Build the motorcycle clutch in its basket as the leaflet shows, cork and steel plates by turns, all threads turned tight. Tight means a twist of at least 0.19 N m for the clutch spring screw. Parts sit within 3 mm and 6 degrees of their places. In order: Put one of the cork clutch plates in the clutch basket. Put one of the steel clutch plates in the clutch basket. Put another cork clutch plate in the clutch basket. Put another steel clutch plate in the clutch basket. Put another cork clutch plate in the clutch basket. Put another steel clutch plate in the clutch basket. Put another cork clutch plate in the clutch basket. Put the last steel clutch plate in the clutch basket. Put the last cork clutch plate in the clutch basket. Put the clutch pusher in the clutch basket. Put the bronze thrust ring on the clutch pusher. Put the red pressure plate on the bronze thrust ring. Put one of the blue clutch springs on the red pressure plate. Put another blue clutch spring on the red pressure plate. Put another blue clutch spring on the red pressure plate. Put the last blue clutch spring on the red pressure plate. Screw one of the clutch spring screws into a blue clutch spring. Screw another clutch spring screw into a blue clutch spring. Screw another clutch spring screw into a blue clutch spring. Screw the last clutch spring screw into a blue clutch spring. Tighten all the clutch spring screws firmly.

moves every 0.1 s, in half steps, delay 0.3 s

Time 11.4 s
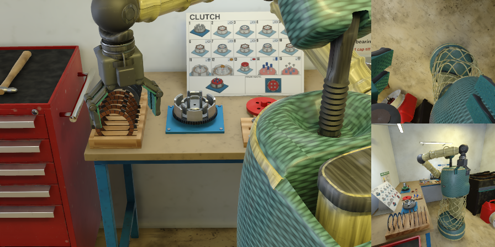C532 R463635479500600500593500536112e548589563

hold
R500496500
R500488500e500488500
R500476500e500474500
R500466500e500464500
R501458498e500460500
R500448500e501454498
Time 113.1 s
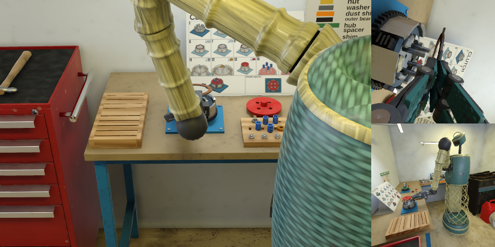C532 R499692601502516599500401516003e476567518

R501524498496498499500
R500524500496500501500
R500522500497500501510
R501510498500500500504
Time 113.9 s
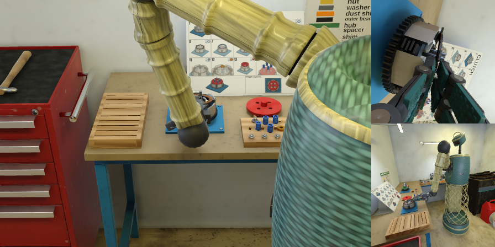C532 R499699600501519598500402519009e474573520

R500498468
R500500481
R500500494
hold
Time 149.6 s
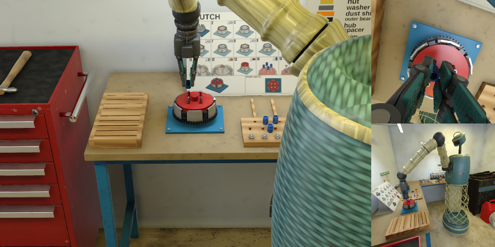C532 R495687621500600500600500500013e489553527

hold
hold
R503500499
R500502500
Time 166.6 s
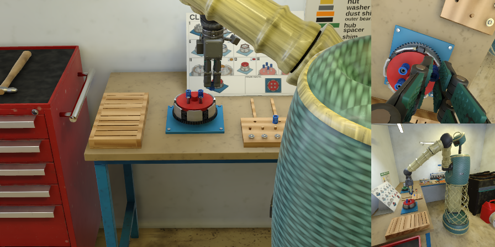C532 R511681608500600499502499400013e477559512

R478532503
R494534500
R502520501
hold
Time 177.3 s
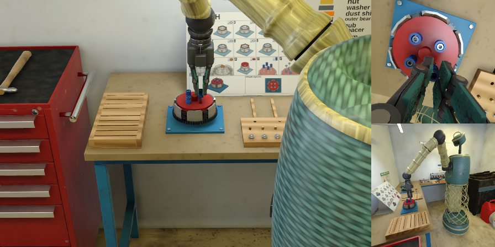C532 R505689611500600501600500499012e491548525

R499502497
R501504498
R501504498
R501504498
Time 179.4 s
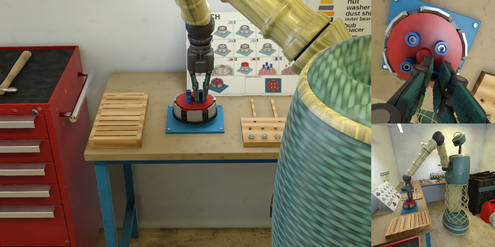C532 R505695611500600500600500499012e491551527

R499494497
R501472498e501486485
R509450492e504472474
R535454470502500501500e517456474
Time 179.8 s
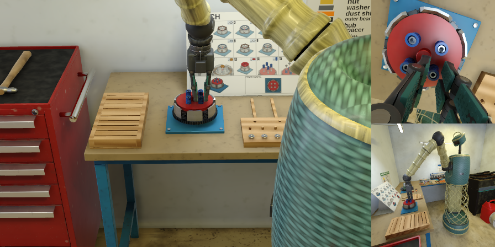C532 R505695611500600500600500499020e491551528

R562474447502500501505e529448482
R580494436502500501500e539448492
R585506434e546452503
R584512431e551456511
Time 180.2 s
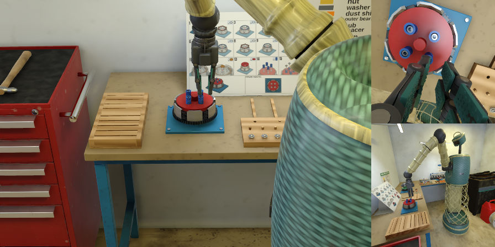C532 R510687607500600501600500499020e493545523

R585518429e558462521
R582530430e564472536
R575542439496500499500
R554562457
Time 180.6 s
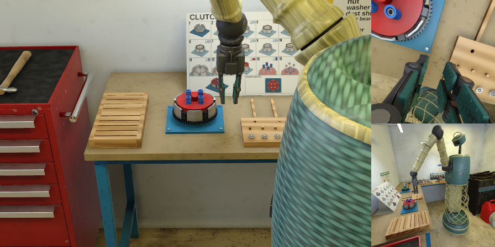C532 R529688592499600502600501500025e503534524

R532578475
R514570490
R503550497
R499524496
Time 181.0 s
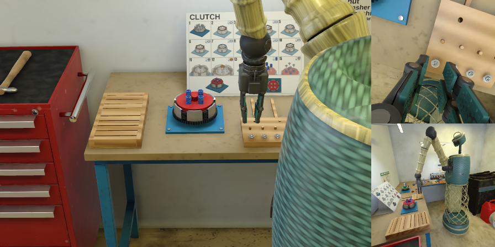C532 R543699580499600500600501500025e519530536

hold
R499498497
hold
hold
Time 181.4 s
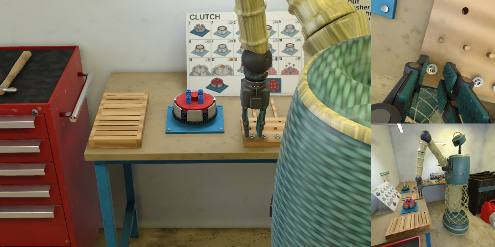C532 R544709580500600500600500500025e528536548

R497508501e494508504
R495514503
R497518503
R499518502
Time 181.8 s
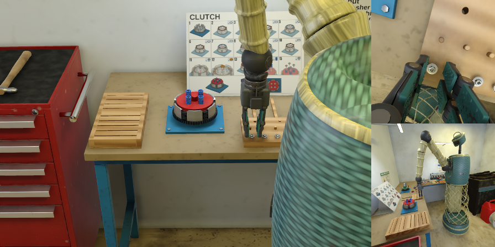C532 R544709580500600500600500500025e528536548

hold
R501502498
hold
hold
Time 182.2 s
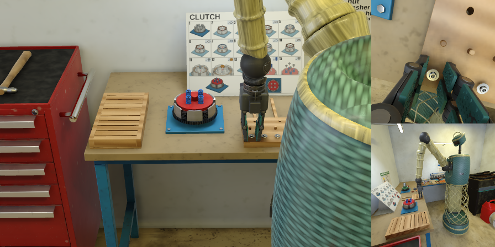C532 R543713580500600500600500500025e528539552

R500500500500500500475
hold
hold
R499498497
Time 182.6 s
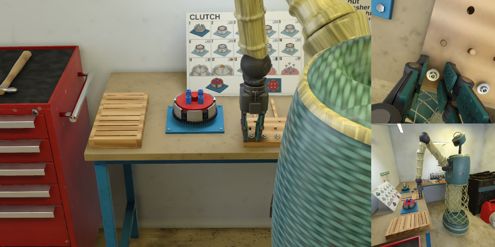C532 R543713580500600500600500500025e529539552

R499494497
R499470497
R497444501
R486422510502500501500
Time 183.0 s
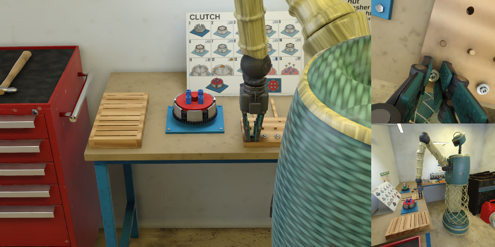C532 R543713580500600500600500500014e529539552

R472412520e423468403
R460412533503500499500e413480399
R448418544503500499500e422492411
R436438554e431510435
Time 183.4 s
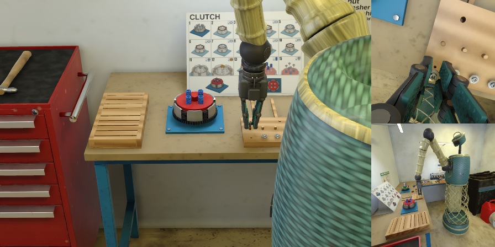C532 R541700582499600501600501500014e523533542

R426462564e439528461
R418484570e446542484
R415496573e451548501
R415500573500500500500e459550510
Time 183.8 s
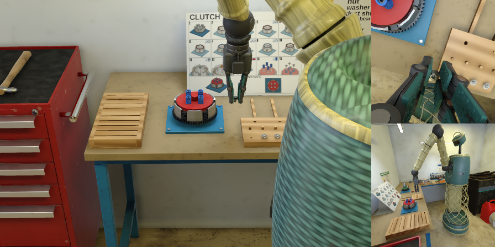C532 R529684592500600502600500500014e506531522

R418500570499500502500e468550515
R422500565499500502500e473550518
R429502561499500502500e479546520
R446512547
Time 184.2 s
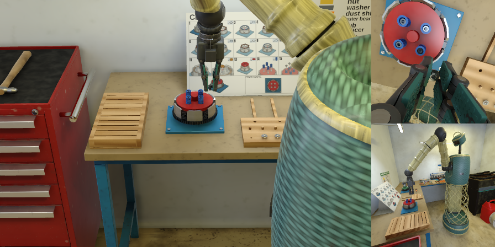C532 R510683608501600501600499500014e494541521

R465524530
R483532513
R495534503
R500520500500500500500
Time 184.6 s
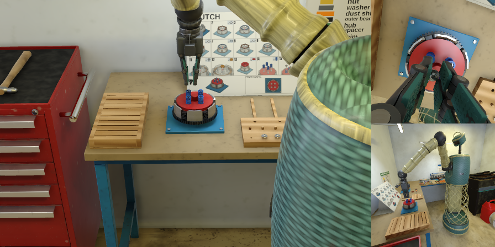C532 R496685620500600500600500499014e488552524

hold
hold
hold
hold
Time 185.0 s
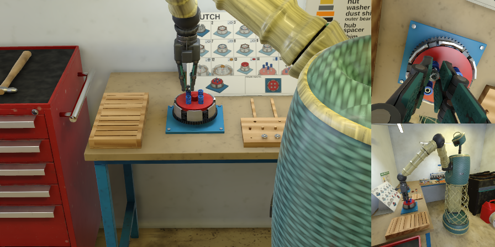C532 R495691621500600500600500500014e488556528

R500502500
R502504501
R503504499
R501504498
R499504497
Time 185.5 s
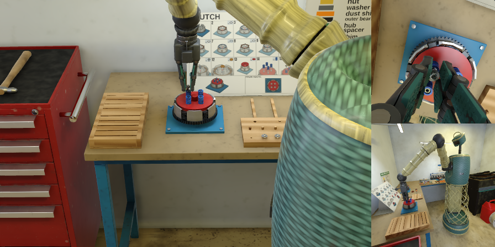C532 R495691621500600500600500500014e488557528

R499504497
R501504498
R499506497
hold
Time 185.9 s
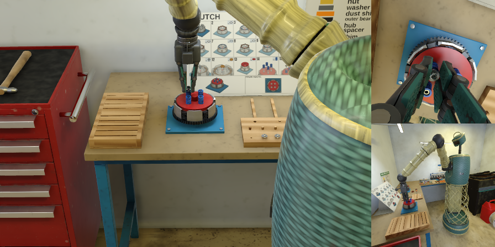C532 R495692621500600500600500499014e488557529

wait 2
R498500499
R500502500
hold
R501502498
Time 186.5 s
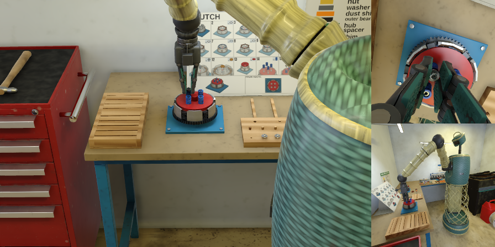C532 R495693621500600500600500499014e488558529

hold
R499500497500500500510
R499500497500500500507
R500500500
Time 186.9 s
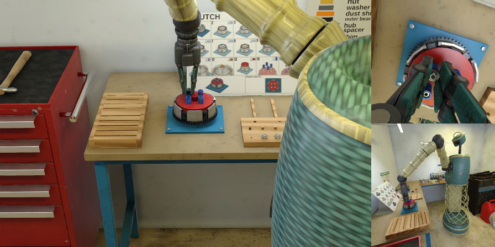C532 R495694621500600500600500500014e488558529

hold
hold
R494500498
R491502495
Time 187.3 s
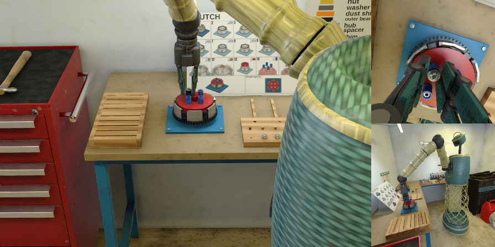C532 R495694621500600500600500500021e488558529

R493502477e489496482
R497500459e490488473
R499500458
R503498472
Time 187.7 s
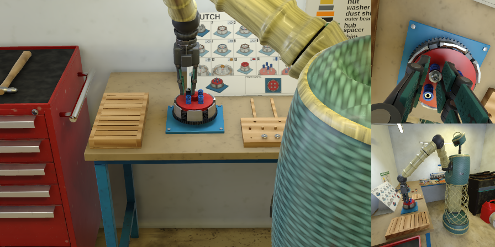C532 R495694621500600500600500500022e487558529

R508498494
R512500515
R508500532
R506500544
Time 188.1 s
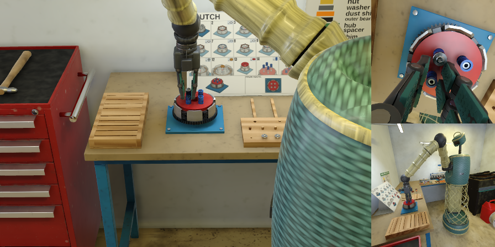C532 R495694614500600500600500500021e486556525

R506498551e505524529
R504498550e502526526
R499500540
R496500526
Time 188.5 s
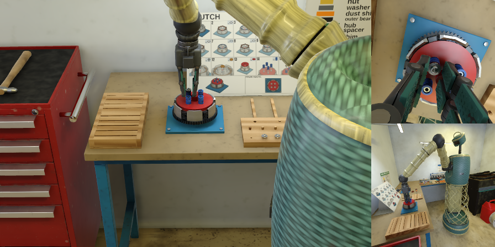C532 R496694620500600499600500500022e488557529

R492498504
R489498484
R490498465
R493498451
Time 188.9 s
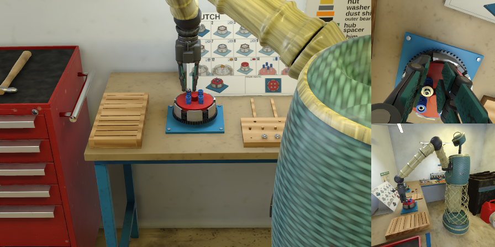C532 R496694628500600499600500500021e489562534

R493498445
R494496448e490480467
R497496457
R501498471
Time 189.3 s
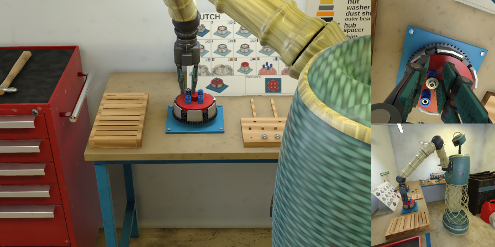C532 R495695623500600500600500500022e487559530

R506498494
R514498515
R512500534
R506500544
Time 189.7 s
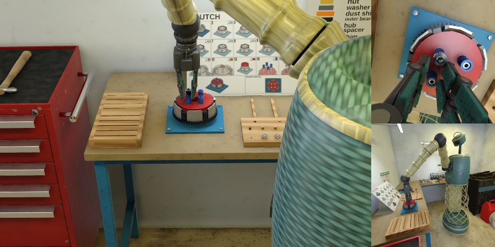C532 R495694614500600500600500500021e486556525

R504500550e503526528
R504500550
R499500540
R496500524
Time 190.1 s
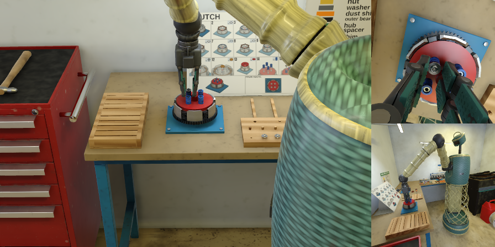C532 R496694620500600499600500500022e488557529

R491500503
R489498484
R490496465
R493496451
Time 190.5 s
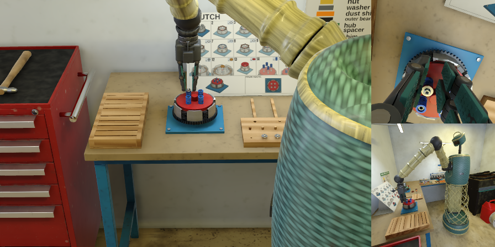C532 R496694628500600499600500500021e489562534

R493498445e489480465
R494498448e489480465
R499498458
R503498472
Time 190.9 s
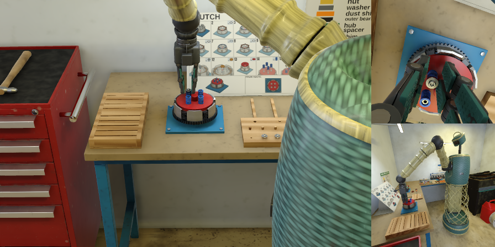C532 R495694623500600500600500500022e487559530

R503498484
R504498495
hold
hold
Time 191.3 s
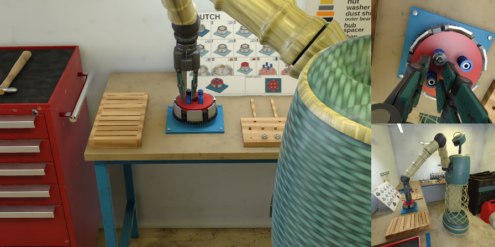C532 R495694614500600500600500500021e486556525

R504498508
R508498520502500501500
R506500532
R506500544
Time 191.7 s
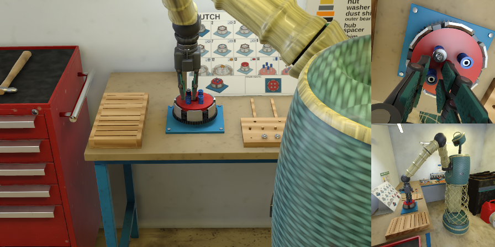C532 R495694613500600500600500500021e486555525

R506500551e503526528
R504500550
R499500540
R496500524
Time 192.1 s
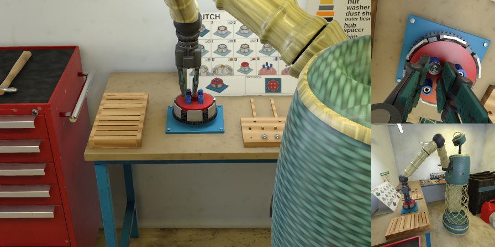C532 R496694620499600500600501500022e488557529

R491498503
R489498482
R491498463
R493498451
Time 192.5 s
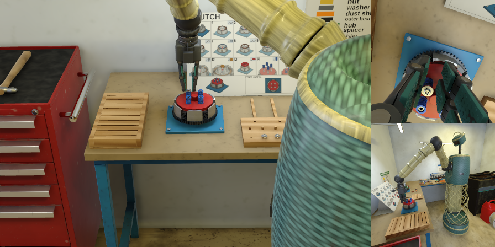C532 R496694628499600500600501499021e489562534

R492498447e489480465
R492496447e490482467
R497496457e497482478
R501496471e502486488
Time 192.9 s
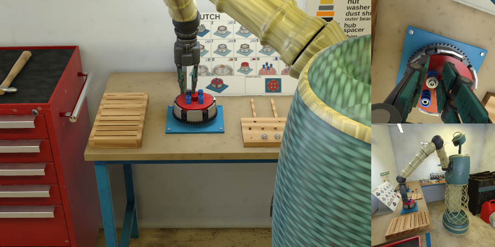C532 R495695622500600501600500500022e487559530

R506498494e506494502
R512500515e509502516
R510500533e508512526
R506500544e507520530
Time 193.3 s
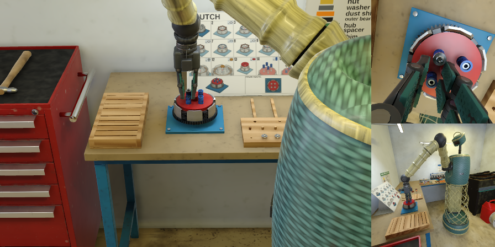C532 R495694614500600501600500500021e486556524

R504500550e506524532
R503500547e507524530
R500500538e503520522
R496500524
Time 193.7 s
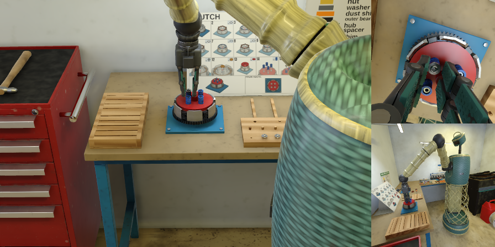C532 R496694620499600500600501500022e487558529

R490498505
R489498484
R491496463
R494498449
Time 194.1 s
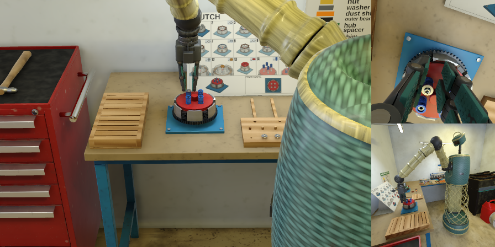C532 R496694628499600500600501500021e489562534

R492498442
R493496445e490482467
R496498454
R500498468
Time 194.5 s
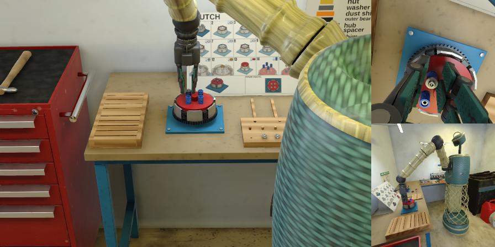C532 R495695623500600501600500500022e487559530

R505498491
R511498512
R512500534
R506500544
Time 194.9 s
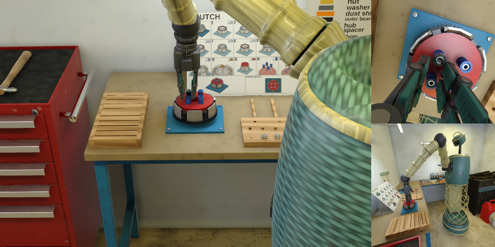C532 R495694615500600501600500500022e486556525

R504500550e505526529
R502500549e502528526
R499500540
R496500526
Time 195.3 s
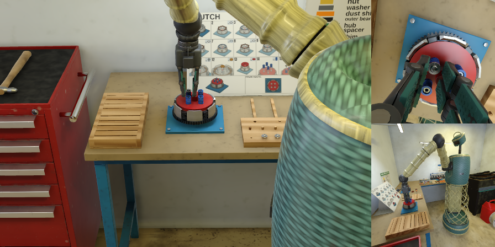C532 R496694620499600500600501500022e488557529

R491498503
R487498481
R491496463
R494498449
